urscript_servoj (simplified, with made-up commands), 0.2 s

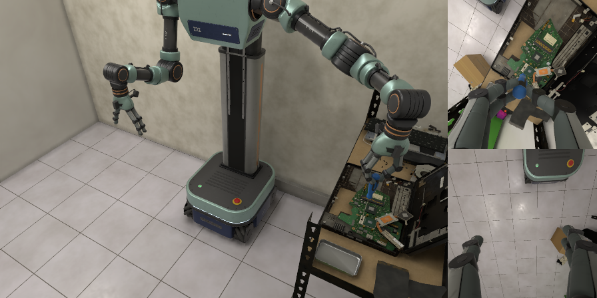R joints 6 0 109 0 -115 -90, 433 -237 785, 0 0 -100, 0 100 0, 126, tips 0 -75 146, 12 74 147, -12 74 147. L joints 23 66 55 61 -96 -91, 409 710 901, 3 -5 -100, -51 86 -6, 9, tips 0 12 145, 12 -14 146, -12 -15 146. Torso joints 678. Camera 1206 705 1537, -67 -42 -61, -51 86 -2
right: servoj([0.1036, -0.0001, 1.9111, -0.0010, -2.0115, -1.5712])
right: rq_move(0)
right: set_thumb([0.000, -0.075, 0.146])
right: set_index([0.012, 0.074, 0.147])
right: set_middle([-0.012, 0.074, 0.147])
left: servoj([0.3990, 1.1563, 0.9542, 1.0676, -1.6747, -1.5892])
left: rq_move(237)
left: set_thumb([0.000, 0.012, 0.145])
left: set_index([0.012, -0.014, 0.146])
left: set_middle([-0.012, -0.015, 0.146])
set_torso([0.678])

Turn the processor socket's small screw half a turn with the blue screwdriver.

right: servoj([0.1046, -0.0015, 1.9105, -0.0031, -2.0120, -1.5719])
left: servoj([0.3576, 1.1716, 0.9813, 1.1025, -1.6470, -1.3108])
left: rq_move(255)
left: set_thumb([0.000, -0.011, 0.133])
left: set_index([0.012, 0.006, 0.136])
left: set_middle([-0.012, 0.007, 0.135])
